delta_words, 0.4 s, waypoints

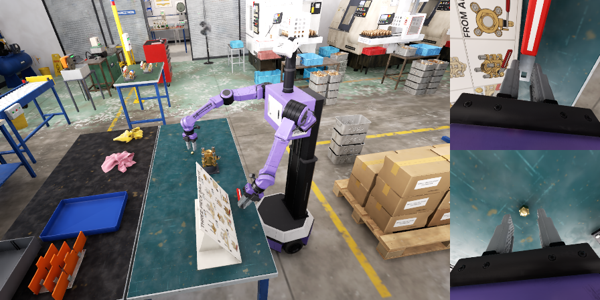R -295 928 1443, 1 100 0, 88 0 -48, 40. L 36 924 871, -59 81 -5, 81 59 5, 22. Base. Camera 982, -3 55 83, 100 6 0

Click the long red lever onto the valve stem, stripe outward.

R right 0 L left 24 up 12 away 182 tipnear 3 ccw 1 tipleft 27 close 22
